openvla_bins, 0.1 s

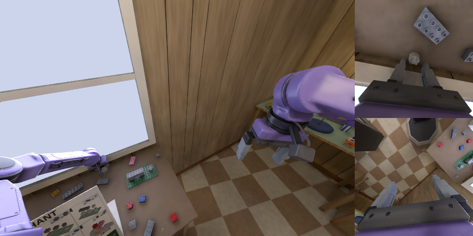R 242 114 351, 0 79 62, -99 -8 10, 94. L -498 328 791, -17 59 79, -85 33 -42, 43. Base. Camera 794, 0 -79 -61

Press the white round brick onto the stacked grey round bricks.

128 128 128 128 128 128 255 128 131 130 128 129 129 116 128 128 128
